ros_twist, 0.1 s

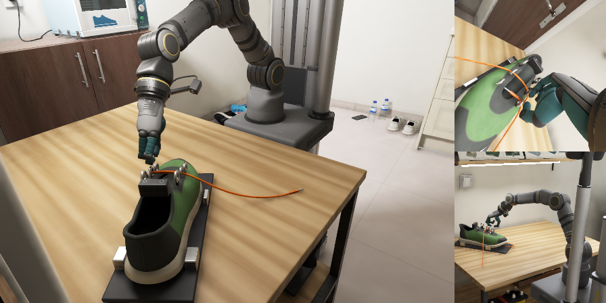R 625 118 916, 12 -8 -99, 79 61 4, 5, tips 15 27 90, 15 52 91, 6 37 62. Base. Camera 893 537 1193, -66 -57 -48, -64 77 -4

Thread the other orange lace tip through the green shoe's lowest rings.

twist: {linear: {x: 0.000, y: 0.000, z: 0.000}, angular: {x: 0.00, y: 0.00, z: 0.00}}
gripper: {position: 0.005}
thumb: {thumb_x: 0.000, thumb_y: 0.000, thumb_z: 0.000}
index: {index_x: 0.000, index_y: 0.000, index_z: 0.000}
middle: {middle_x: 0.000, middle_y: 0.000, middle_z: 0.000}
cmd_vel: {linear: {x: 0.000, y: 0.000}, angular: {z: 0.00}}
